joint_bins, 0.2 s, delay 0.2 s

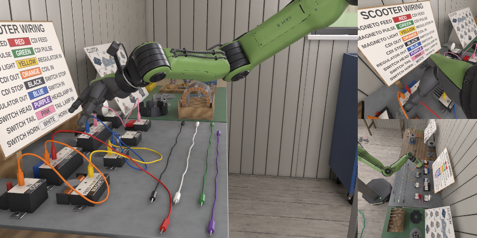R joints 10 53 87 -77 130, 510 -634 148, 65 -29 -70, -41 -91 0, 72, tips 15 -12 123, 15 106 124, 6 44 74, -10 40 66. Torso joints 728. Base. Camera 942 34 358, -74 -61 -28, -64 77 0

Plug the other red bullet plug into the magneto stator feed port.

129 128 127 128 127 191 128 128 128 128 128 128 128 128 128 128 128 128 128 111 127 142
